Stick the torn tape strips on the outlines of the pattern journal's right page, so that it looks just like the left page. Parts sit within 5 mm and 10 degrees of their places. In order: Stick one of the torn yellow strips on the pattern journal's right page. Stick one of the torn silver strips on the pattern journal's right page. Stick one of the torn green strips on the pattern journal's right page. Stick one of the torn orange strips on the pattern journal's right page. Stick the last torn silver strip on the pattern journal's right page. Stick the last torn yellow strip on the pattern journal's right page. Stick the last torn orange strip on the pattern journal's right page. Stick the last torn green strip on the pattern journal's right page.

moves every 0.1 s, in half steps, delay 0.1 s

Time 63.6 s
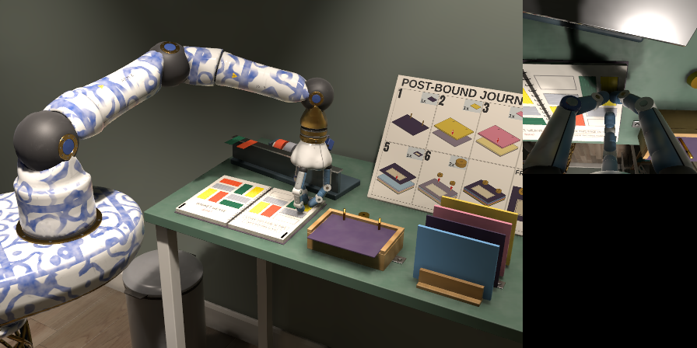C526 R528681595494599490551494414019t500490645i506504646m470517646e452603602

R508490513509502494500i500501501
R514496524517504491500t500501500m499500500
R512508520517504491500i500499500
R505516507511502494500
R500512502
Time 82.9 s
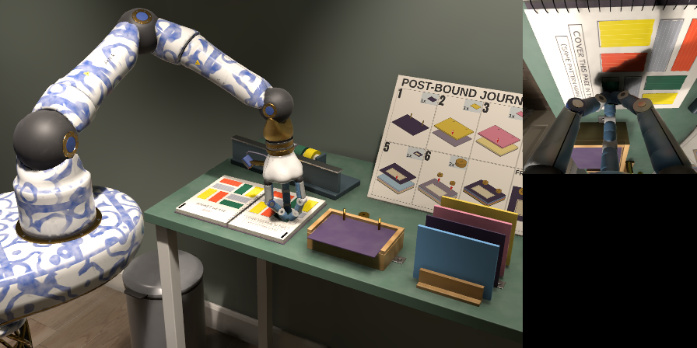C526 R515682580510599494588494547000t500495646i505504647m492505647e438586604

Rt500497500i502500500m497502500
Ri503500500
hold
Rt500498501m497502500
Rt500496503i502499502m497502500
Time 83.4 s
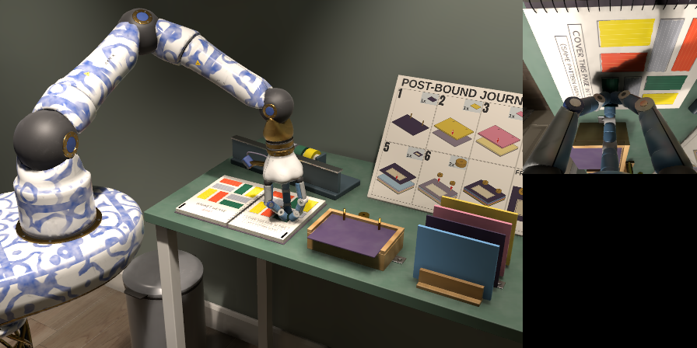C526 R515682580510599494588494547002t500494645i506505646m489506647e438586604

Ri501497501m497502500
Rt500495503i501496500m497502499
Rt500494504i502496501m497502500
Rt500493504i502495501
Rt500491504i501498501m497502500
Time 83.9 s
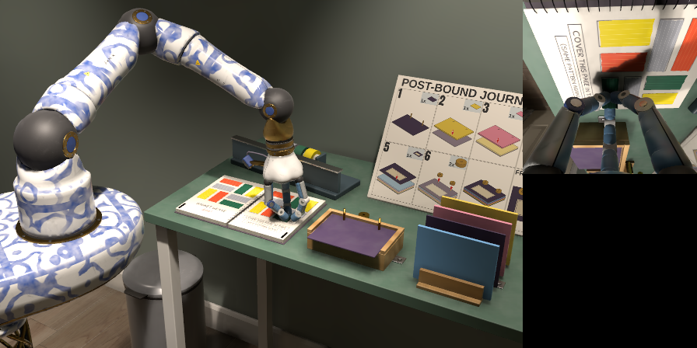C526 R515682580510599494588494547005t500494646i506504646m485509647e438586604

Rt500491503i501499500m497503499
Rt500493502
Ri501500500m497502500
Rt500494501i501501499m487507501
Ri501501500
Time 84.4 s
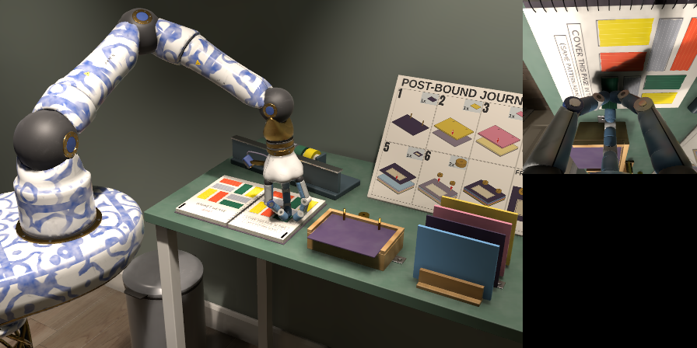C526 R516681580510599494588494547009t500492646i507503646m481512646e438586604

Rt500495502i501502500
R498502500t500496504i501502502
R500500500t500497504
R500494500t500498505i502501503
R498488500501500504500
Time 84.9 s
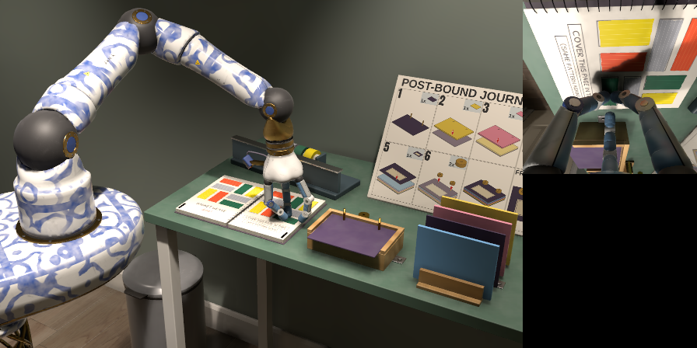C526 R516681580510599494588494547019t500492647i507505647m469518648e438586604

R487490506506498511500t500501498i499498499e505494495
R476496514511498516500t500502495m499500500
R480510514511498514500t500501497
R489518506506498511500
R498514500m499501499
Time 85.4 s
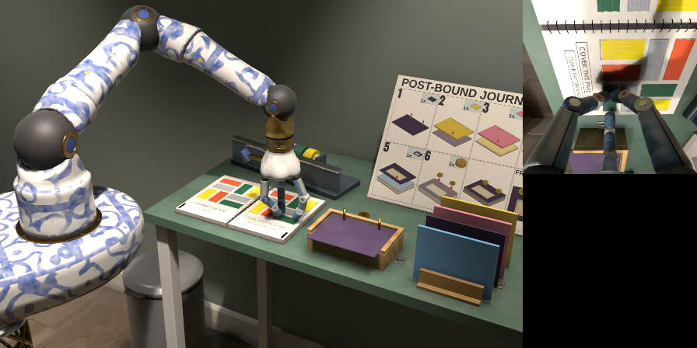C526 R512681583502600500588499548020t500492646i507504647m469518648e440585602

hold
Ri499500499m497501500
Rt500501500m496502501
R500502500m497501501
R500480500503500504500m499500500
R502454502505504507500t500499500i501500500
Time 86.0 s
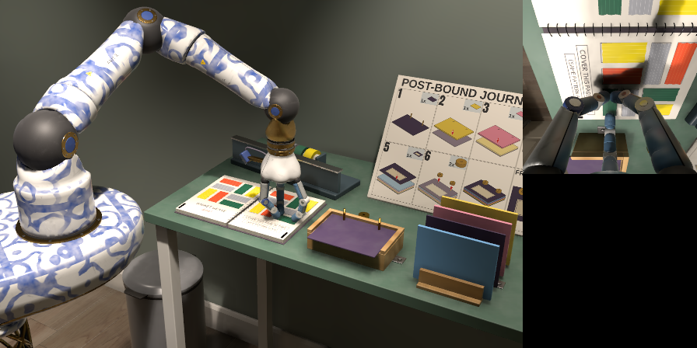C526 R511682583499600500587500549020t500492647i507505646m468519646e441585602

R503438506508518511500t500492500i506503500m498501500e507476482
R506440511511534514500t500483500i515508500m492505500e513484483
R509450515513546516500t500479500i518510500m488507500e521488480
R509460515515552516500t500480500i519511500m485509500e523488480
R507466515517554515500t500482500i518510500m484509500e518486478
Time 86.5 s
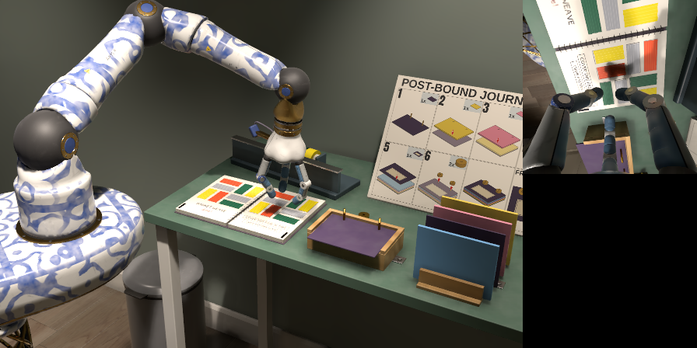C526 R512669585491599509595506529044t500476647i519511646m461523646e444580598

R505466515519554513500t500482500i517510500m484509500e515482479
R505466515520554511500t500482500i517510500m484509500e507480482
R505464515520554509500t500482500i516510500m484509500e501478484
R505466515519552507500t500483500i516509500m487507500e493474485
R504466513521552506500m493504500e488472488
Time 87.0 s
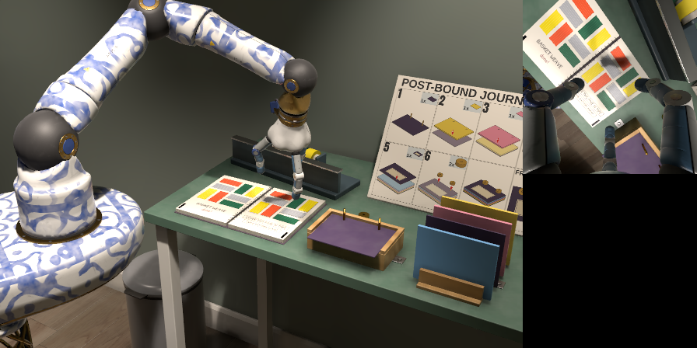C526 R514660590490595530597515483103t500447647i545526647m436537647e446575593

R505466515521552502500i506503500
R503466516520554500500m501500500
R503466516520554498500m503499500
R502466514522552496500m503498500e455470498
R502468514519550494500m503498500e450474503
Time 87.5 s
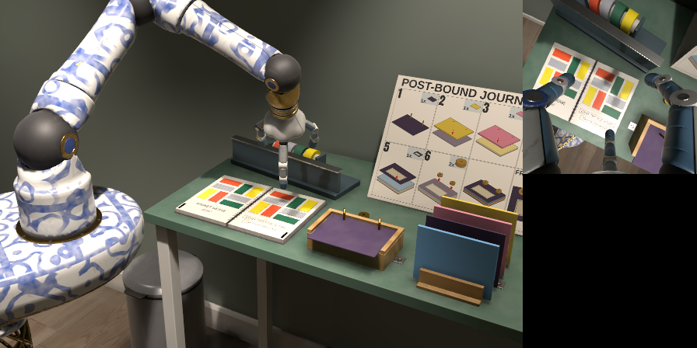C526 R515651594508587548579524443123t500436647i555532647m430540647e440567591

R501472514515546493500m503498500e448476503
R500478512513536494500m504498500e456480502
R499484508509526494500m504498500
R501492504m504498500
Rm503498500
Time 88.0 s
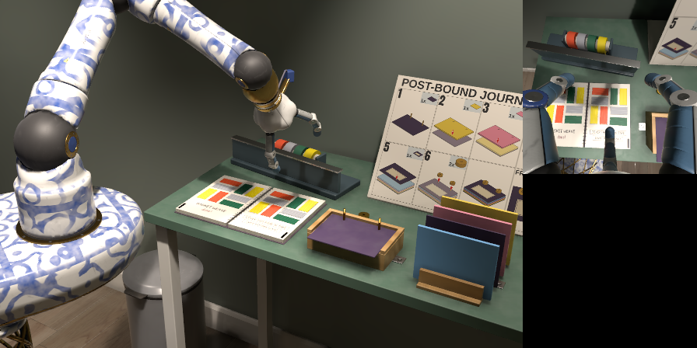C526 R516644598530579553556531423118t500436647i555532647m436537647e428561591

R502500500500500500500m503498500
Rm504498500
Rm504498500
Rm504498500
hold
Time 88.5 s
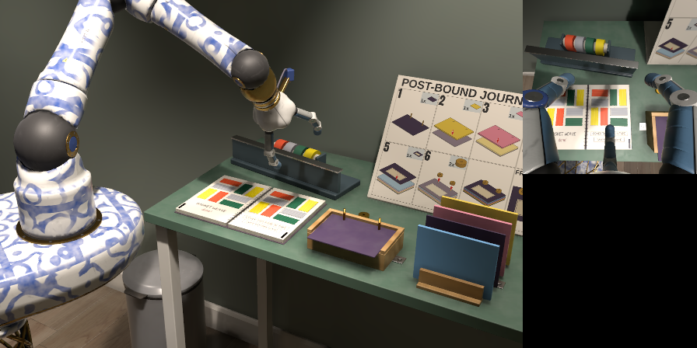C526 R516644598531579553554531422114t500436647i555532647m442534647e428561591

hold
hold
hold
hold
hold
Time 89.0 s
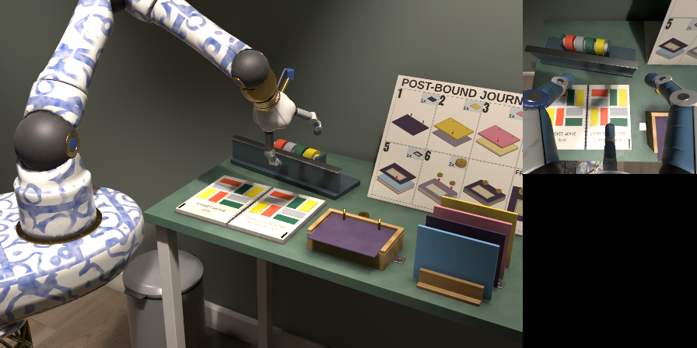C526 R516644598531579553554531422112t500436647i555532647m444532647e428561591

done
